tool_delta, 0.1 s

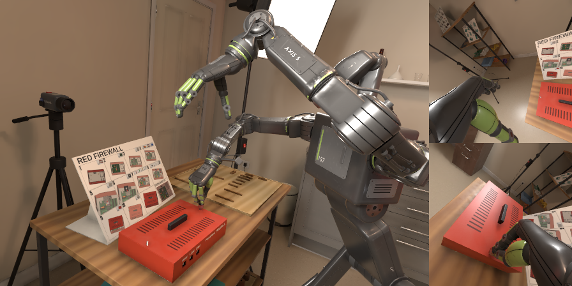R 0 463 906, -2 100 0, -61 -1 -79, 0, tips 14 42 125, 23 47 125, 6 50 125, -10 41 60, -21 40 55. L -14 90 617, 0 100 0, 97 0 23, 96, tips 15 12 123, 21 -106 124, 4 -106 125, -13 -107 122, -28 -104 102. Base. Camera 568, 3 25 97, 99 -11 0

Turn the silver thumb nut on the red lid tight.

R504497506500501542500t502509497i500500499m500497499r499499501l501501501 L500500500 B500500500
